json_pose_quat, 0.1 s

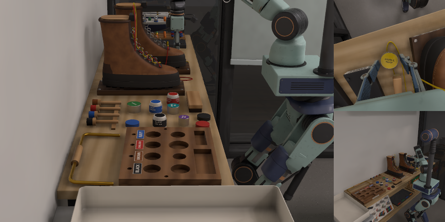R 427 -482 39, 0 0 -100, 1 100 0, 70. Base. Camera 524 1905 687, -2 -93 -37, -100 2 1
{"arm": {"position": [0.427, -0.482, 0.039], "rotation": [0.000, -0.003, -1.000, 0.000], "gripper": 0.070}, "base": [0.000, 0.000, 0.000]}

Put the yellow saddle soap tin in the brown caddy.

{"arm": {"gripper": 0.049}}
